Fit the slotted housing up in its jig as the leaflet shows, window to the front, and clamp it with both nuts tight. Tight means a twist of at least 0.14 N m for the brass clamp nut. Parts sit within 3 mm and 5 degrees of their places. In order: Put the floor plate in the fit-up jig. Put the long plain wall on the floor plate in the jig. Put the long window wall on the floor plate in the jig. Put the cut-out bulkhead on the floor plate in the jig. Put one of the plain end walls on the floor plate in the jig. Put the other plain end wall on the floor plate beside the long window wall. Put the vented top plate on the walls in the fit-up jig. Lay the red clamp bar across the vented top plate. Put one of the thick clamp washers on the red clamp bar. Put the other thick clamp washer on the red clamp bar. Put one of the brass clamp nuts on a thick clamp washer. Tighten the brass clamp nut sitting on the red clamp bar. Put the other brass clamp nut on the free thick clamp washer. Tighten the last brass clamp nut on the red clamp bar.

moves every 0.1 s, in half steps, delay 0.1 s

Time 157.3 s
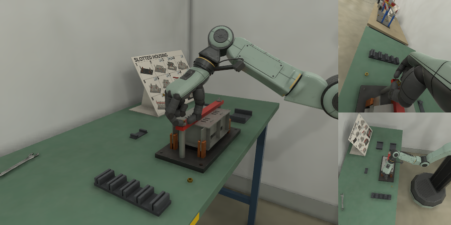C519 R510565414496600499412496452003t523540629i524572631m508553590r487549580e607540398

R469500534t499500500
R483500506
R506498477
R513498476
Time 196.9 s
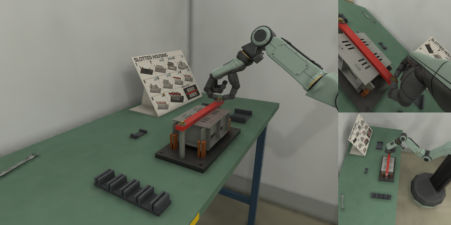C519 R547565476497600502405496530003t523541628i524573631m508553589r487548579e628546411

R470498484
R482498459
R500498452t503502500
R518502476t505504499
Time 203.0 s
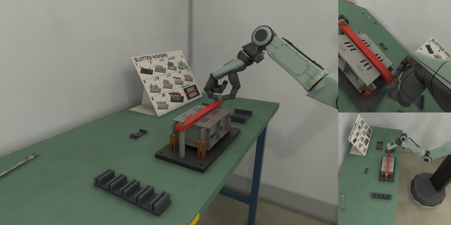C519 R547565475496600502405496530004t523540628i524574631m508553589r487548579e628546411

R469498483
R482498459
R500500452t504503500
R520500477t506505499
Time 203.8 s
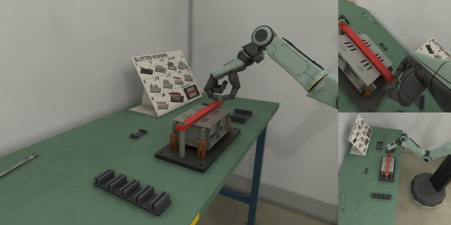C519 R547565475496600502405496530003t523541628i524574631m508553589r487548579e628546411

R469500486
R482498459
R501500448
R518500473t506505499
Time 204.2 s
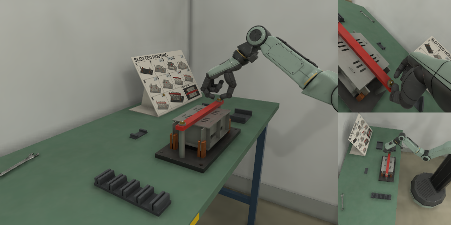C519 R544565471496600502405496530005t521538629i524573631m508553589r487548579e627547408

R531502514
R518500541t500501500
R497502548
R479500521t499499500
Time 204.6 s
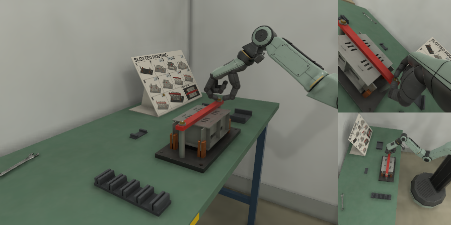C519 R547565475496600502405496530003t523541629i524574631m508553589r487548579e628546411

R470500484
R483498458
R500500449t504502499
R518500476t506504499
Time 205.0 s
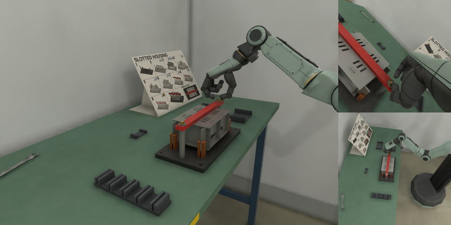C519 R544565472496600501405496530006t519537630i524573631m508553589r487548579e627547408

R530500516t502502499
R517500540
R499502544
R479500518t499500500i500497499
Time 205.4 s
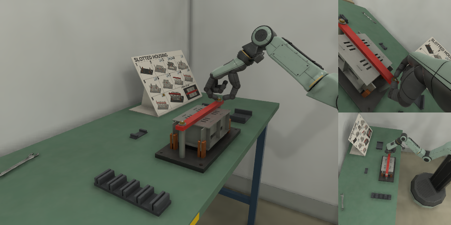C519 R547565475496600502405496530004t523540628i524574631m508553589r487548579e628546411

R467500482
R482498459
R500500452t504504499
R518502479t505505498
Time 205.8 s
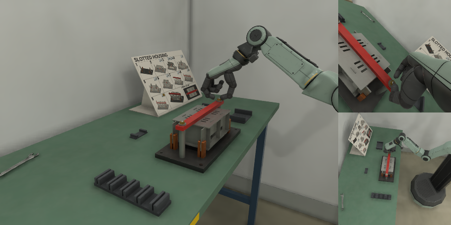C519 R544564472496600502405496530006t520537630i524572631m508553589r487548579e627547408

R530502516t502502499
R518500541
R500500545t499500500i500498499
R480500517i500497499
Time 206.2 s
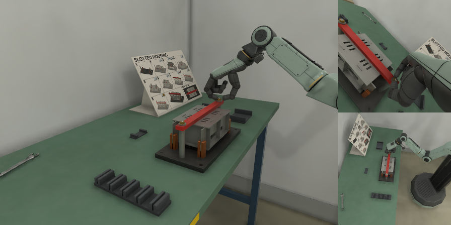C519 R547565475496600502405496530003t523541628i524573631m508553589r487548579e628545411

R467500482i500499500
R482498459
R500498452
R518502479t505505499
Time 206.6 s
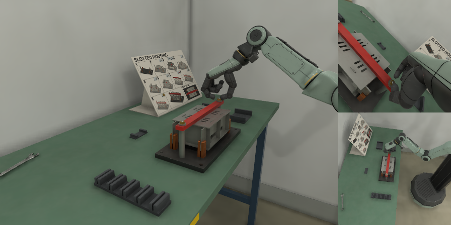C519 R544564472496600502405496530006t520537629i524572631m508553589r487548579e627547408

R530502516t502502500
R517500540
R501500544t499499500i500498499
R492500514i500497499
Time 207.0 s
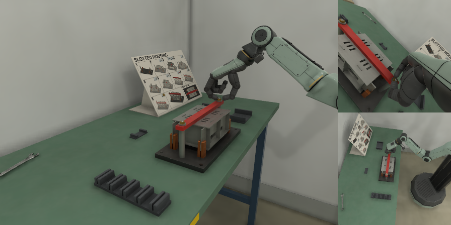C519 R547565475496600502405496530003t523541629i524574631m508553589r487548579e628546411

R489500480i500499499
R491500475
hold
hold
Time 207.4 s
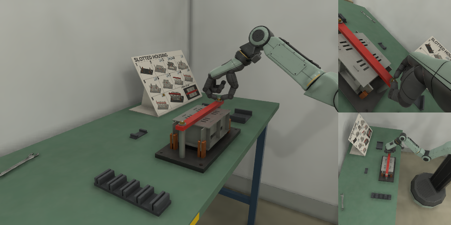C519 R546565473497600502405496530003t522540629i524572630m508553589r487548579e628546409

Ri500501500
hold
hold
R499498499500480500500t500499500i499501500
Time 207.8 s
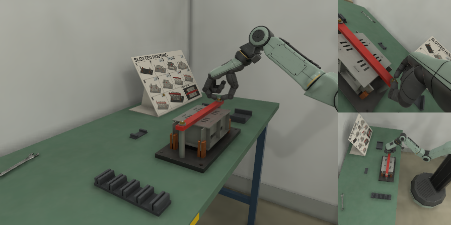C519 R546565473496600502405496530004t522540629i524573630m508553589r487548579e628546409

R499498501500460500500
R499500504499452501500i500501500
R497500503497452500500
R497500500499452499500
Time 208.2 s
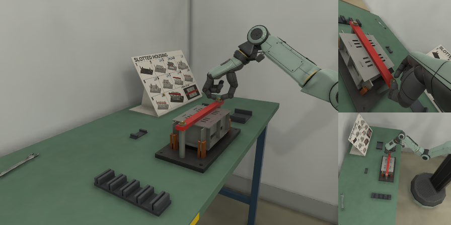C519 R545565474496600500400496501005t522539629i524574630m508553589r487548579e625542416

R499498501500456500500
R499498501499474501500
hold
hold
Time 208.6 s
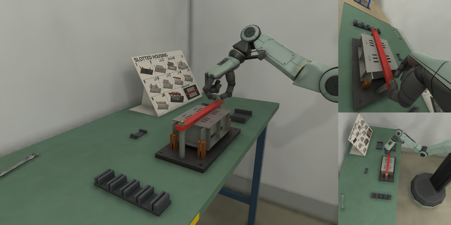C519 R545565474496600499403496476005t522539629i524574630m508553589r487548579e623538421

hold
hold
hold
R501502501
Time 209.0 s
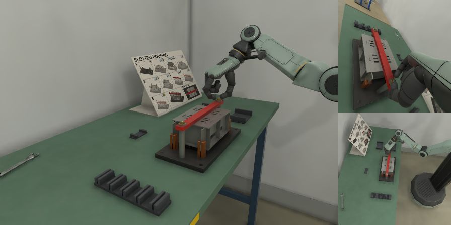C519 R545565474496600499403496476005t522539629i524574630m508553589r487548579e623538421

R501502501
hold
hold
R500500500501500499500t500504500i500497500
Rt500505500i500495500
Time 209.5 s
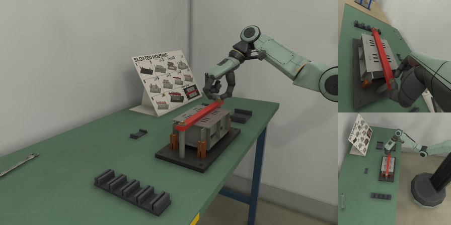C519 R545565474496600499403496477004t522540629i524573630m508553589r487548579e623538421

hold
Rt500499499i500495500
R499500499t500498499i500495500
Rt501503499i501498499
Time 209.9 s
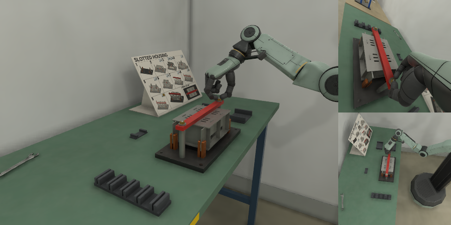C519 R545565474496600499403496476001t522540628i524567631m508553589r487548579e623538421

Rt501505498i501498498m500500499r500500499
Ri501498498m500500498r500500498
Ri500497499m500500497r500500497
hold
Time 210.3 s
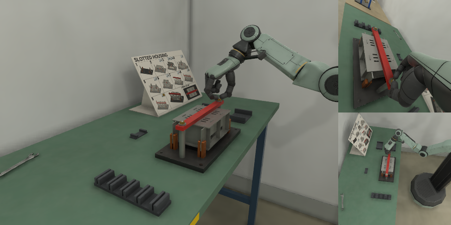C519 R545565474496600499403496476000t522541628i525568630m508553587r487548577e623538421

Rt500505498i500496498m500500498r500501498
Rt501506498i501495498m500500498
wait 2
Rt501508497i501494497m500500499r500500499
hold
R500502500500508500500t501509496i501492496m500500498r500500498
R500502500500516500500
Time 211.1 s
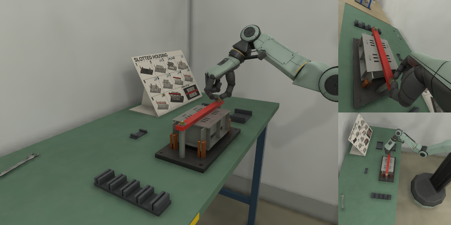C519 R545565474496600499403496477000t522542628i525568631m508553584r487549575e623538421

R500502500500520500500
R500502500500520500500t502511495i502491495m500500499r500500499
R500502500500520500500
R500502500501520499500t503512495i502490495m500500499
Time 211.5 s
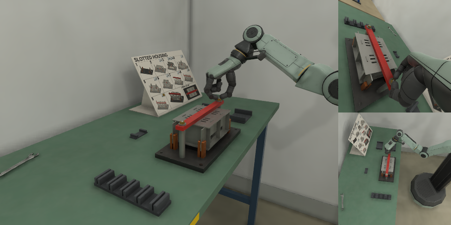C519 R545565474496600499400496492000t521542628i525568631m508553582r487549573e625541418

R501502499501520499500i502489494m500500499r500501499
R501502499500520500500t503513494m500500499
R500502500500520500500i502488493m500500499
R501502499500520500500
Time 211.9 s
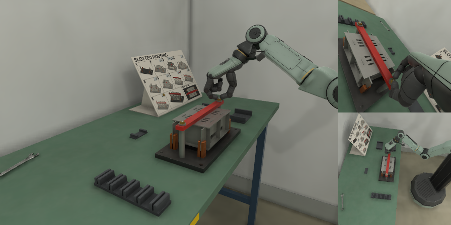C519 R545565474497600500400497509000t521542629i525568631m508553581r487550572e626543414

R501502499500520500500t503514493i502487493m500500499r500500499
R500502500500518500500
R500502500500518500500t504515492i503486492m500500499r500500498
R500502500500518500500
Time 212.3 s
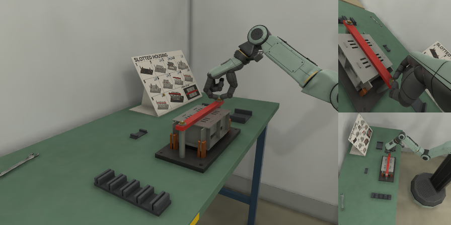C519 R546564474496600501403496523000t521542629i527568631m508553580r487550571e627545411

R500502497500512500500t504517491i501485491m500501499
hold
Rt504518490i499484490m500500498
hold
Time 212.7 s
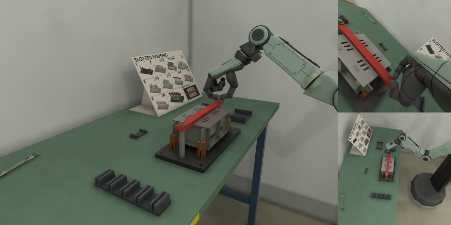C519 R546564474496600501404496528000t520542629i524568631m508554579r487550570e627546410

R501502501500502500500t506519489i504483489m500500499r499501499
R501502501500512500500
R501502499500524500500t505520488i504482488m500501499r500501499
R501502499500530500500
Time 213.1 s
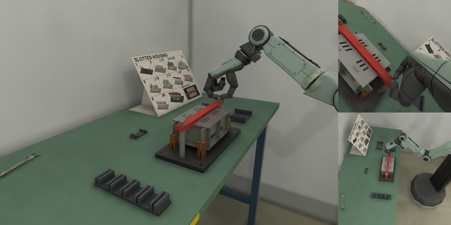C519 R546564474496600501406496534000t521542629i524568631m508553577r486551569e628547408

R501502499499530499500
R501502499500530500500
R501502499501532499500
R501502499501532499500
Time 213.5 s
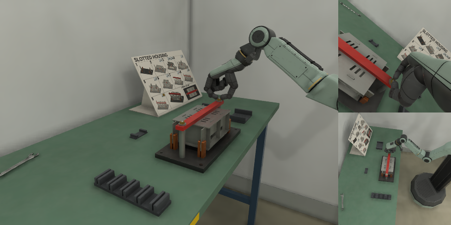C519 R546564474497600502416496554000t521542629i525568631m508554577r487552568e628548404

R501502499500528500500
R501502499500518500500
hold
hold
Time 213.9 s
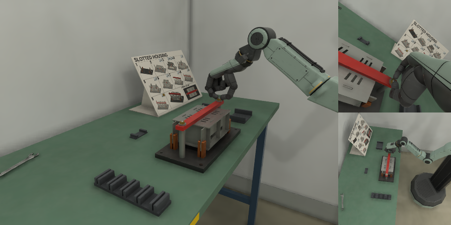C519 R546564474497600503426496567000t520542629i525568631m508554577r487552568e627549402

R501502499500512500500
R501502499500526500500
R501502499499530499500t507521488m500500499r500500499
R501504499499530499500
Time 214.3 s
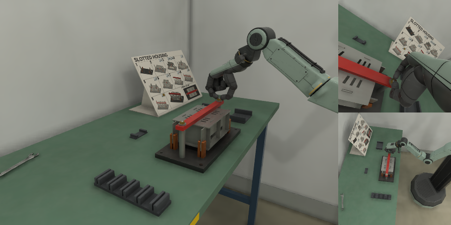C519 R547564474497600503435496576000t519542629i525568631m508554576r487552568e626549401

R500504497500532500500
R500504497500532500500
R499504496500530500500
R499504496501528499500
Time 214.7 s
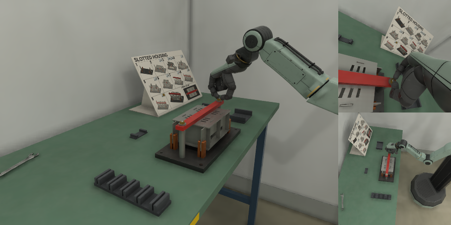C519 R547564474498600503454496589000t520542629i525568631m508554576r487552568e624549399

R496504496500516497500
R496502499499506499500
hold
hold
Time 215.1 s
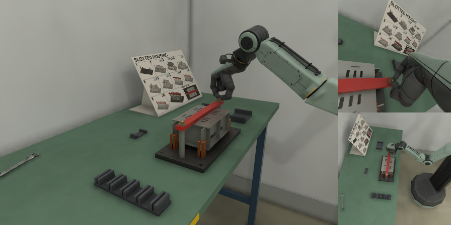C519 R547564474499600503464497593000t519543629i524568631m508554576r487552568e623548399

R499500499
hold
hold
hold
R500500500
